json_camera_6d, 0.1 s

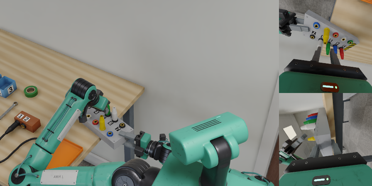R -71 184 1896, -90 -29 33, 1 74 67, 40. L -151 65 1853, 24 36 90, -88 -31 36, 32. Camera 1438, 0 -74 -68
{"right": {"position": [-0.071, 0.184, 1.896], "rotation": [0.444, -0.605, 0.661, 0.009, 0.740, 0.672], "gripper": 0.040}, "left": {"position": [-0.151, 0.065, 1.853], "rotation": [-0.413, 0.877, -0.244, -0.878, -0.312, 0.363], "gripper": 0.032}}

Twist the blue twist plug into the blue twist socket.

{"right": {"position": [-0.071, 0.183, 1.896], "rotation": [0.444, -0.609, 0.658, 0.000, 0.734, 0.679], "gripper": 0.030}, "left": {"position": [-0.159, 0.026, 1.879], "rotation": [-0.429, 0.848, -0.309, -0.879, -0.313, 0.361], "gripper": 0.032}}
